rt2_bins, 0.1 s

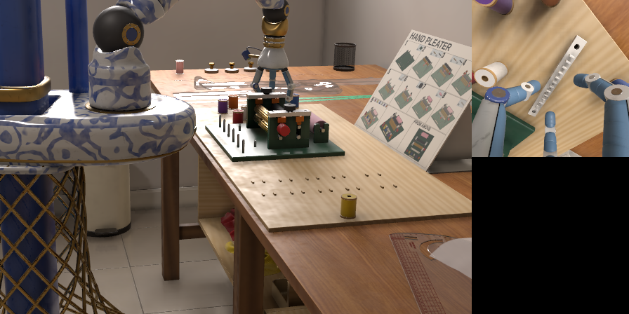R 428 417 855, -2 -1 -100, 90 43 -2, 60, tips 0 -23 147, 39 23 146, -39 22 147. Base. Camera 296 -1752 1338, 2 96 -29, 100 -1 2

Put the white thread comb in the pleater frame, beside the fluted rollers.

0 128 128 126 128 128 128 148 128 128 128 128 128 128 128 128 128 128 128 128
